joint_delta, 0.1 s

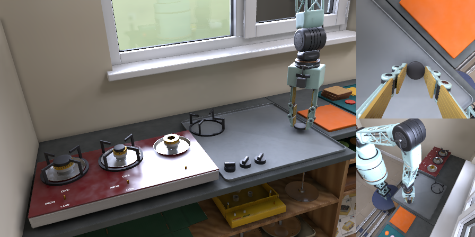R joints 98 63 129 0 -12 46, -51 -543 806, 0 0 -100, -58 81 0, 48. Torso joints 333. Base. Camera 749 416 1409, -25 -87 -43, -95 31 -7

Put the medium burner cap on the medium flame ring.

R465473515501513524494 B500500500
